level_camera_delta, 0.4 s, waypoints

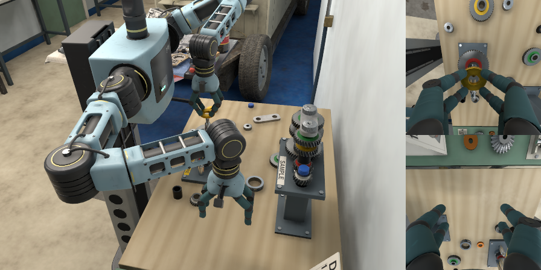R 26 662 572, 0 100 0, -97 0 24, 94, tips 19 -56 131, 19 55 131, -19 55 132, -19 -55 131. L -17 628 979, 0 100 0, 97 0 -23, 22, tips 19 20 130, 19 -19 130, -19 -17 130, -19 19 130. Base. Camera 828, -3 60 80, 100 5 0

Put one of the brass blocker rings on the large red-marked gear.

R500500500500500500501t500500500i500500500m500500500r500499500 L499524501500500500485t499480491i500531483m500529484r500470484
